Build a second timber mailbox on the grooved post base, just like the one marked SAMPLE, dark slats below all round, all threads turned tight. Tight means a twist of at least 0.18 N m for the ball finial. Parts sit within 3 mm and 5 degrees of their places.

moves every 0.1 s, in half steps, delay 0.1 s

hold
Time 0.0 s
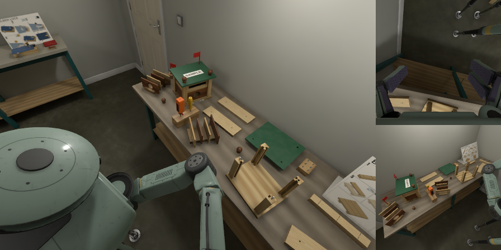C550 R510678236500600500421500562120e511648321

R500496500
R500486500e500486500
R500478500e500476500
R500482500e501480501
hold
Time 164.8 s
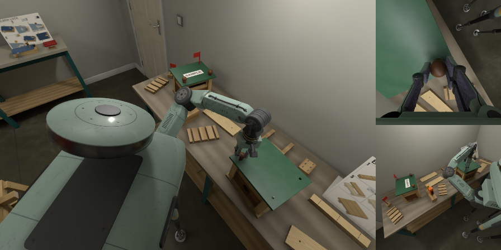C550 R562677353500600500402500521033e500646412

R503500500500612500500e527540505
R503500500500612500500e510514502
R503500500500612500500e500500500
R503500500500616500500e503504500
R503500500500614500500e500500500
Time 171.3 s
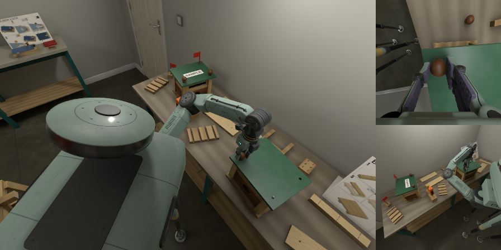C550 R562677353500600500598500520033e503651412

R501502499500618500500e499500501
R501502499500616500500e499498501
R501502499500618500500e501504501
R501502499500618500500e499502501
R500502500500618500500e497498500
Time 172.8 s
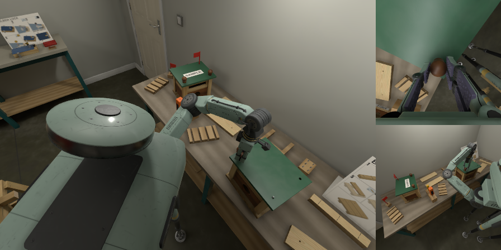C550 R562678353500600500447500415033e505654412

R500500500500400500500
R500500500500382500500e469452496
R500500500500382500500
R500500500499382499500
R500500500499384499500e483478497
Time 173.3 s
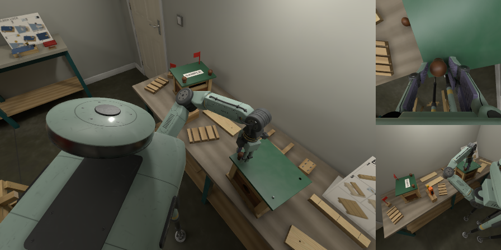C550 R562678353500600500547500412043e498643411

R500500500500384500500e499496499
R500500500500382500500e504506502
R500500500500384500500e500500500
R500500500500386500500e499498499
R500500500500384500500e501504501
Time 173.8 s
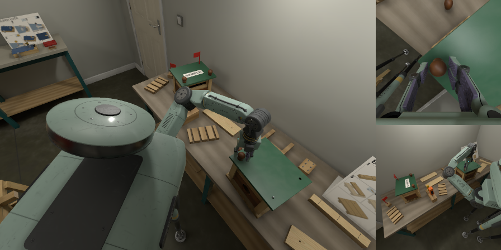C550 R562678353500600500600500503043e498642411

R500500500500382500500e496494498
R500500500500384500500e497496500
R499500499500380500500e501502501
R500500500499384499500e497498500
R500500500499382499500e497498500
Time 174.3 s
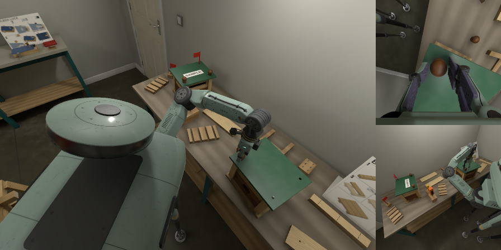C550 R562678353500600500541500591043e497642411

R500500500500382500500e503504500
R500500500500382500500e501500499
R500500500500382500500e499498499
R500500500500382500500e501504501
R500500500499382499500e501504501
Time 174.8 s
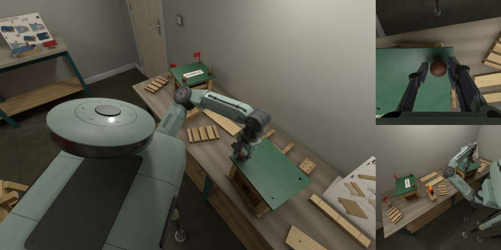C550 R562678353500600500436500576043e497642411

R500500500499382499500e497496500
R500500500499382501500e500500500
R500500500499398501460
R500500500500482500460
R500500500501572499460
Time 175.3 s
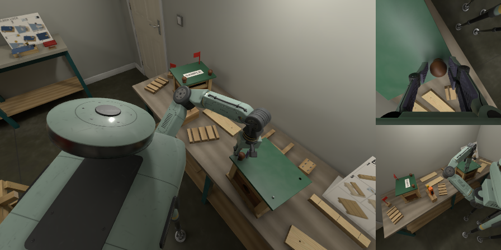C550 R562678353500600500400500507040e497642411

R500502500500610500460
R500502500500618500500
R500502500500620500500e517526503
R500502500500620500500e506506500
R500502500500618500500e500500500
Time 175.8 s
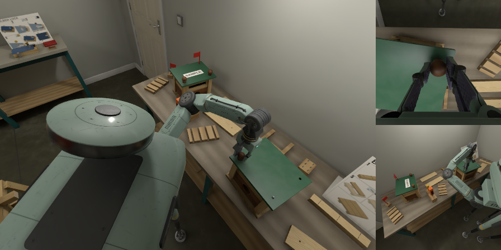C550 R562678353500600499460501592033e503651413

R501502499501616501500e501498499
R501502499500618500500e501500499
R501502499500620500500e499498499
R501502499501620499500e500500500
R501502499501618499500e504506502
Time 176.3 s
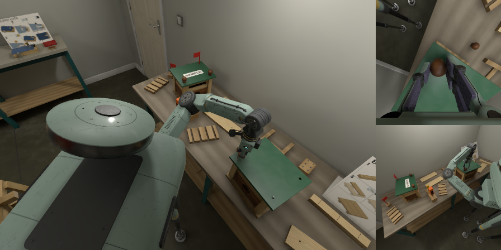C550 R562678353500600500564500576033e503651412

R501502499500618500500e500500500
R501502499500618500500e497498500
R501502499501618499500e500500500
R501502499500620500500e500500500
R501502499500618500500e500500500
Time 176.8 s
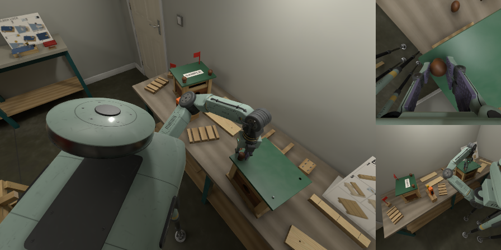C550 R562678353500600500597500475033e503651412

R501502499500618500500e499500501
R500502497500616500500e499500501
R500502497500616500500e500500500
R500502500500618500500e497498500
R500502500500620500500e504510502
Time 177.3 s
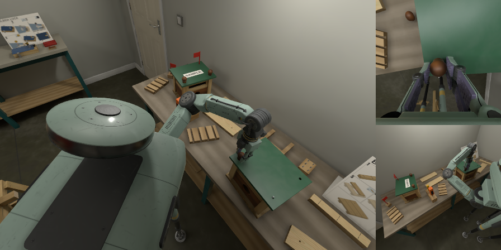C550 R562678353500600500520500402033e503651412

R500502500500618500500e504508502
R500500500500610500500e507512502
R500500500500568500500
R500500500500522500500
R500500500500504500500
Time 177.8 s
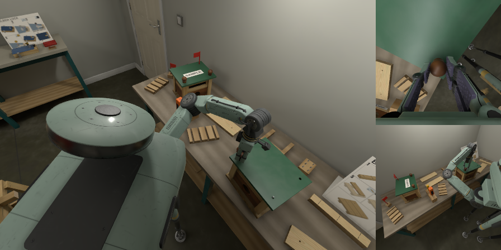C550 R562678353500600500448500415033e505654412

hold
R500500500500492500510
R500500500500450500500e486478500
R500500500500406500500e473458498
R499500499500386500500e468452495
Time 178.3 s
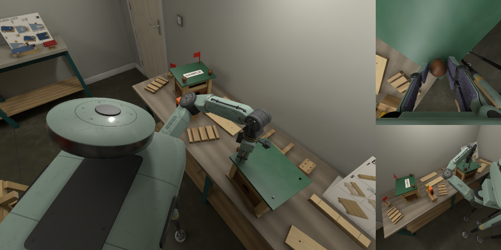C550 R562678353500600500481500402043e502649412

R500500500500382500500e468452492
R501500501500380500500e482472495
R500500500499382499500e492488500
R500500500499382499500e496496501
R499500501500380500500e501504501
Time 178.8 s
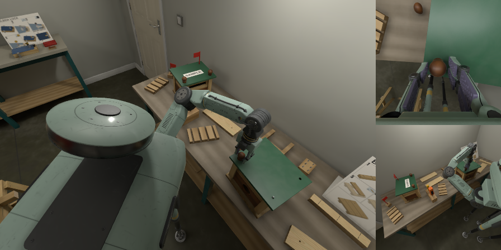C550 R562678353501600500580500440043e498642411

R500500500499380501500e503504500
R500500500500382500500e499498499
R500500500500384500500e500502500
R500500500500382500500e503506503
R500500500500380500500e497494500
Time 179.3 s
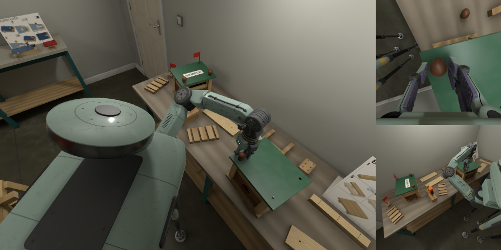C550 R562678353500600500588500547043e498643411

R500500500500384500500e496494498
R499500499500382500500e497500500
R500500500499382499500e497498500
R500500500500380500500e500500500
R500500500500384500500e504504502
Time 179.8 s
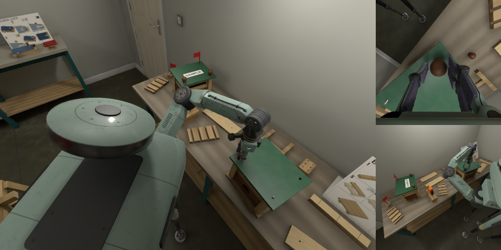C550 R562678353500600500497500600043e497642411

R500500500500384500500e500498500
R500500500500382500500e497498500
R500500500500380500500e501504501
R500500500499382499500e500502500
R500500500499382499500e497498500
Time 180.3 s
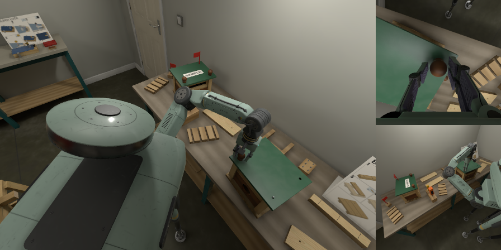C550 R562678353500600500409500541043e497642411

R500500500500398500460e497496500
R500500500500482500460
R500502500500570500460
R500502500500612500462
R500502500500620500500e527542505
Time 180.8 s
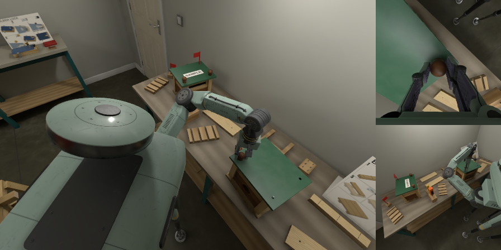C550 R562678353500600500411501546034e501648412

R500502500500618500500e513520502
R500502500500618500500e504504499
R500502500501618501500e504502499
R500502500501616501500e501498499
R500502500501618499500e499496499
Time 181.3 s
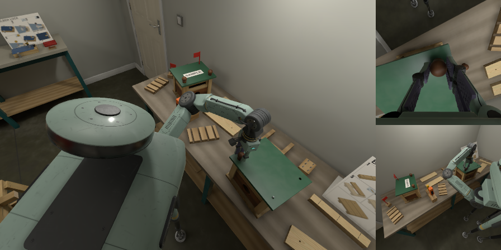C550 R562678353500600499504501600033e503651413

R501502499501616499500e503506500
R501500499501616499500e501502499
R501500499501618499500e501500499
R501500499501620499500e499494499
R501500499501620499500e499494499
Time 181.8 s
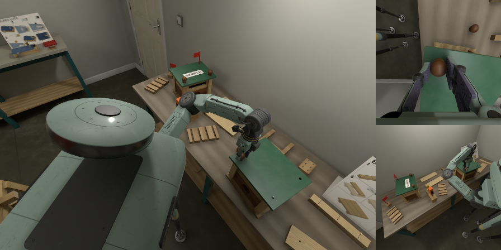C550 R562678353500600499591500541033e503651413

R501500499501618499500e500500500
R501500499501620499500e499496499
R501500499500618500500e499500501
R501500499500618500500e501504501
R501500499500616500500e497496500
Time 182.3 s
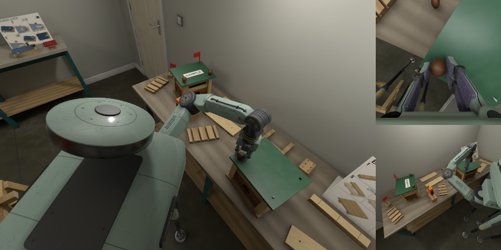C550 R562678353500600500576500435033e503651412

R501500499500616500500e499500501
R501500499500618500500e501504501
R501500499500616500500e500500500
R499500499500618500500e503506500
R500500500500610500500e513522502
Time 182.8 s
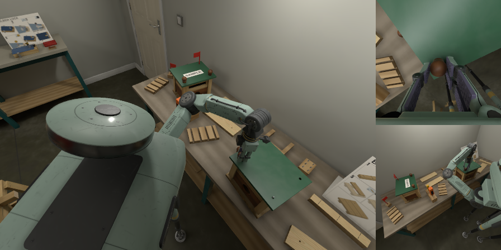C550 R562678353500600500475500403033e504652412

R500500500500568500500
R500500500500524500500
hold
hold
R500500500500452500510e486480500
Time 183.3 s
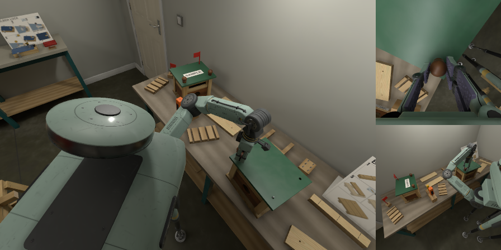C550 R562678353500600500447500415033e505655413

R500500500500404500500
R500498500500386500500e472454496
R500500500500386500500e468450495
R500500500499388499500
R500500500499388499500e486480497
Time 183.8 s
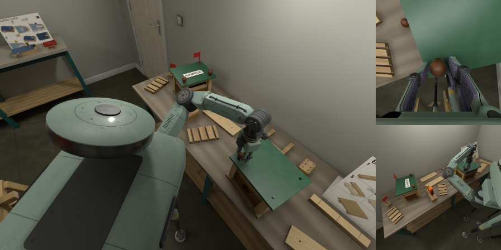C550 R562678353500600500543500410043e498643411

R500500500500386500500e499498499
R500500500500384500500e500502500
R500500500500386500500e500500500
R500498500500384500500e503506503
R500500500500384500500
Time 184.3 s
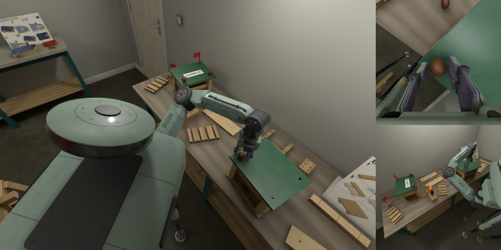C550 R562678353500600500600500497043e498643411

R500500500500388500500e497496500
R499500499500388500500e503508503
R500502500499388499500e501506501
R500500500500384500500e499500501
R500498500500384500500e504504502
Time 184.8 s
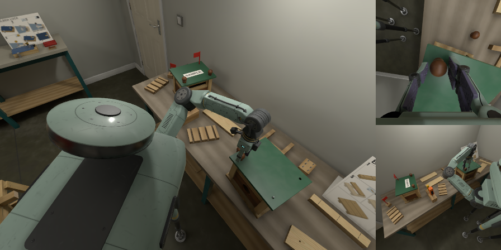C550 R562678353500600500550500586043e498643411

R500500500500384500500e499496499
R500502500500388500500e496496498
R500500500500388500500e501504501
R500500500499386499500e501504501
R500500500499386499500e499500501
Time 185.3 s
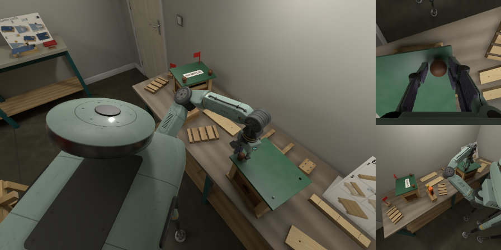C550 R562678353500600500446500584043e498643411

R500498500500388500500e504504502
R500500500500386500500e499496499
R500502500500386500500e496496498
R500500500500386500500
R500498500499394499460e493490498
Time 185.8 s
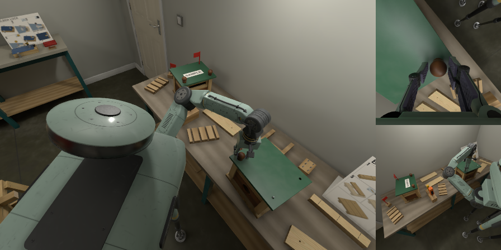C550 R562678353500600500400500493043e497641410

R500500500499434499460
R500502500499476501460
R500502500500496500464e504506502
hold
hold
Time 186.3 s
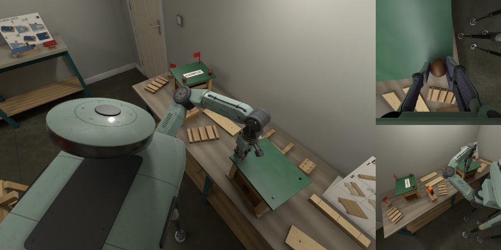C550 R562678353501600500407500464033e497642411

hold
hold
R500502500500548500500
R500500500500596500500
R500500500500612500500e529546508
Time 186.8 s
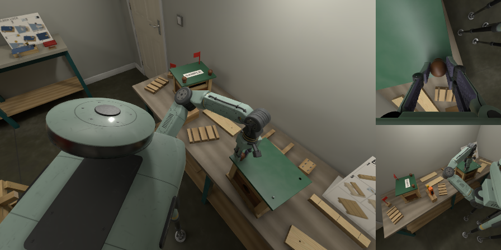C550 R562678353500600500400500498033e500646412

R500500500500616500500
R500500500500614500500e511518500
R500500500500614500500e496494498
R500500500500612500500e501498499
R500500500500616500500e500498500
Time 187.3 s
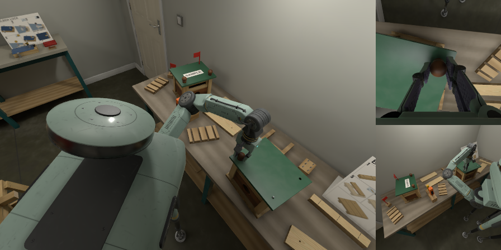C550 R562678353500600499451501587033e503651413

R501500499501616499500e504502499
R501500499501614499500e501500499
R501500499500614500500e499496499
R501500499501614499500e501500499
R501500499501614499500e499494499
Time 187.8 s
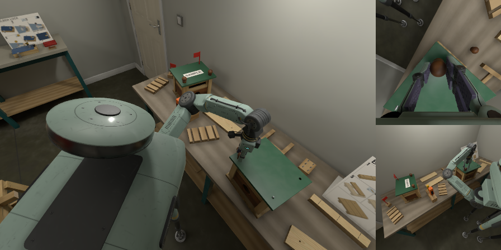C550 R562678353500600499555501584033e503651413

R501500499501616499500e500496497
R501500499501614499500e501500499
R501500499501612499500e500498500
R501500499501616499500e503502500
R501500499501616499500e499498499
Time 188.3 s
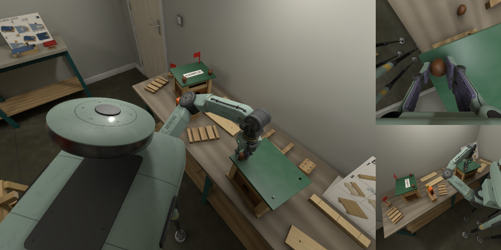C550 R562678353500600500599500489033e503651413

R500500497500612500500e494494500
R500500497500614500500e499500501
R500500497500614500500e499498501
R499500499500614500500e501506501
R499500499500614500500e500502500
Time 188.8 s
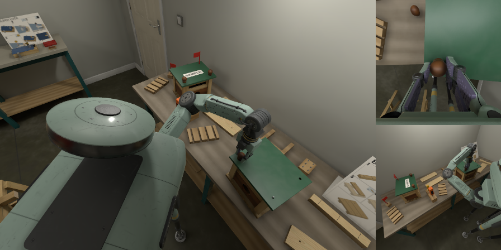C550 R562678353500600500539500408033e503651412

R499500499500616500500e506510500
R499500499500614500500e503504500
R501500499500610500500e504508502
R500500500500570500500
R500498500500526500500
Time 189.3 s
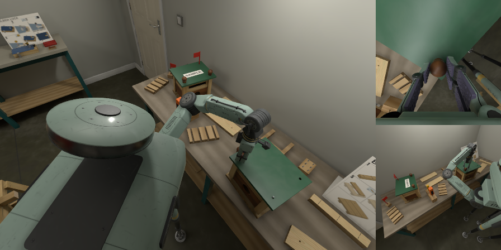C550 R562678353500600500450500414034e504653413

hold
hold
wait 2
R500498500500502500523
hold
R500500500
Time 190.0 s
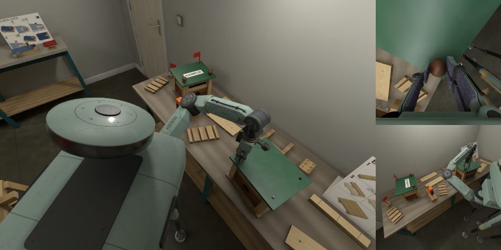C550 R562678353500600500448500415037e504653413

hold
hold
hold
hold
hold
R500476500
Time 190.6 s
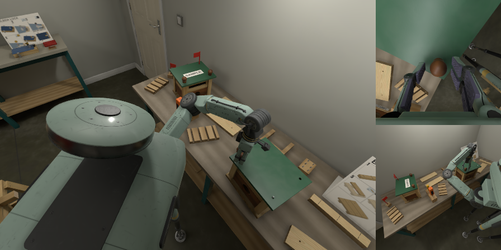C550 R562678353500600500447500415056e505653413

R500450500500496500500
R504440507500478500500e493462484
R508450520499456501500e483458488
R513472531500436500500e477466497
R516496534500424500500e476474501
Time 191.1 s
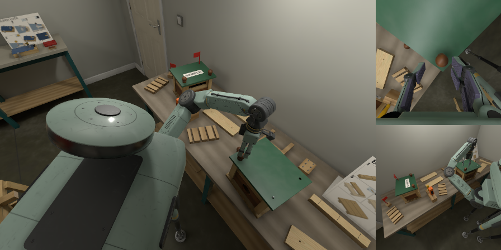C550 R564666357500600500476500403056e502645410

R516504537500418500500e474478502
R516504537500418500500e474478502
R516504537500418500500e476478501
R516506537500418500500e480480499
R516508537501418499500e491500505
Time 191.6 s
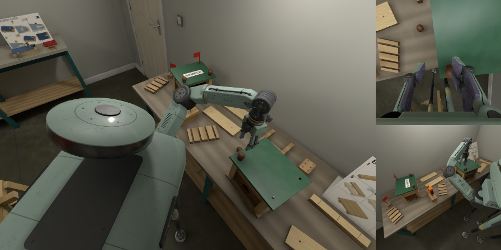C550 R568667367500600499551500414056e496639410

R516510537501418499500e498508507
R517516536500420500500e493500504
R516520534500420500500e496506507
R515524536500416500500e500516511
R516526537500416500500e495510510
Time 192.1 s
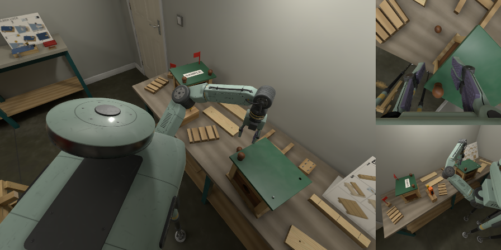C550 R573672377500600499597500475056e495641412

R517526539500418500500e491500505
R516526537501418499500e500514508
R515534536501418499500
R517546536500418500500
R516568534500424500500
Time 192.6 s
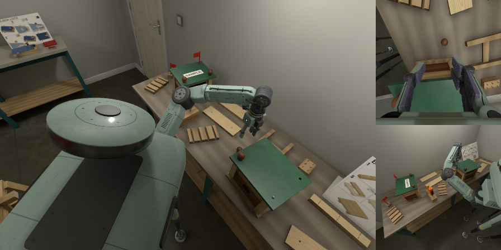C550 R577681387500600500586500551056e494645414

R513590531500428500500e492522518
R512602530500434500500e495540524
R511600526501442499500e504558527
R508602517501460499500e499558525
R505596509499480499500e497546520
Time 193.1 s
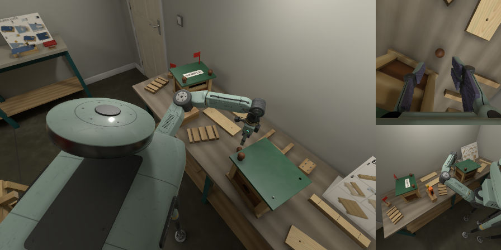C550 R580708394500600500546500589056e494656420

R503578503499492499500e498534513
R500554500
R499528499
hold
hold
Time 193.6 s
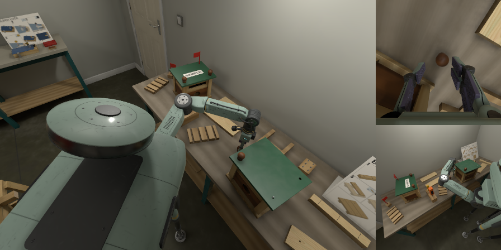C550 R580721395500600499543500590056e494662422

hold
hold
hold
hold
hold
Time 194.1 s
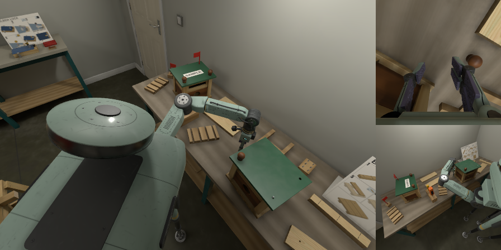C550 R580721394500600499543500590056e494662422

R514498523500496500500
R527496549501492501500
R538496575501488501500e519504491
R544496585500486500500e526506487
R536500570500490500500e524508488
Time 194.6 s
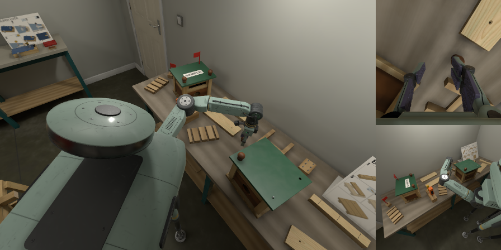C550 R588720409500600499535501594056e499664420

R524506546501494499500
R512506524501496499500
hold
hold
hold
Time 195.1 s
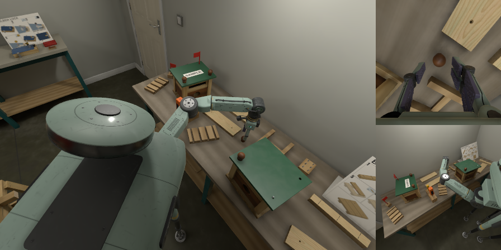C550 R591721415500600499532501595056e501665419

R501522501
R503544503501500499500
R501552501
R500544500500500500460
R500526500500500500460
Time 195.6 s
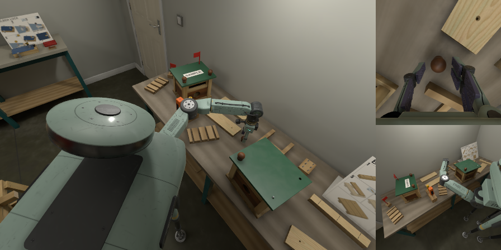C550 R592731416500600500532500595056e501671421

R500508500500500500460
R500500500500500500460
R500500500500500500460
R500500500500500500465
hold
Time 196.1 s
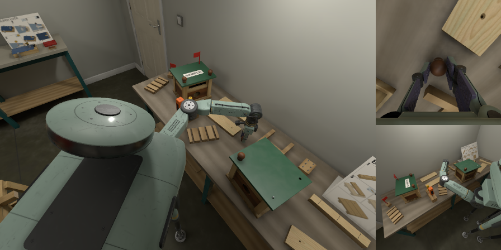C550 R592732416500600500532500595034e501671421

hold
R500496500
R500474497e500476494
R500446494500498500500e500466492
R498418483500490500500e500458489
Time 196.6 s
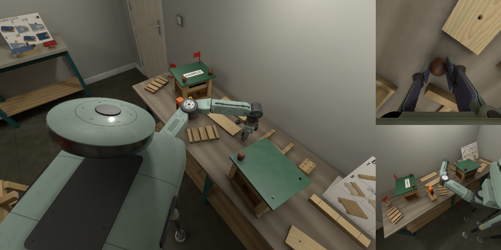C550 R592726415500600500531500595033e501667420

R498402472500482500500e502452484
R498398466501480501500e506448478
R498396463500480500500e509446475
R497398465500480500500e508448473
R497398465499478501500e511450468
